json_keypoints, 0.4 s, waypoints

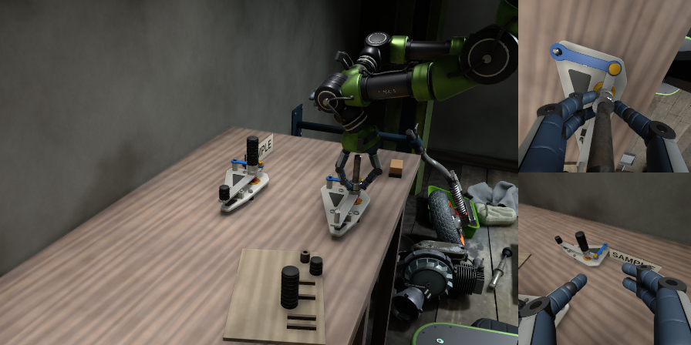R 578 -133 211, 75 33 -57, 40 -91 0, 49, tips 0 -34 145, 12 33 146, -12 33 146. L 449 65 72, 1 -1 -100, -100 -5 -1, 19, tips 0 19 145, 12 -19 147, -12 -16 147. Base. Camera 397 1188 596, 24 -88 -41, -97 -26 0
{"right": {"points": [487.8, -173.1, 280.3, 563.7, -101.7, 211.4, 591.7, -165.1, 211.4], "thumb": [0.0, -33.8, 145.1], "index": [11.5, 32.5, 146.5], "middle": [-11.5, 32.8, 146.3]}, "left": {"points": [447.8, 66.0, 191.7, 429.3, 64.4, 71.5, 468.5, 66.3, 71.9], "thumb": [0.0, 18.9, 144.6], "index": [11.5, -19.5, 147.1], "middle": [-11.5, -15.5, 146.6]}, "base": [0.0, 0.0, 0.000]}

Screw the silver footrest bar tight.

{"right": {"points": [487.4, -174.2, 280.8, 563.0, -103.0, 211.3, 591.3, -166.1, 211.9], "thumb": [0.0, -34.3, 145.0], "index": [11.5, 32.8, 146.5], "middle": [-11.5, 33.1, 146.2]}, "left": {"points": [449.8, 64.7, 191.9, 442.7, 75.1, 71.9, 456.6, 53.4, 72.0], "thumb": [0.0, 5.9, 139.6], "index": [11.5, -4.4, 142.1], "middle": [-11.5, -3.2, 142.1]}, "base": [0.1, -0.3, 0.000]}
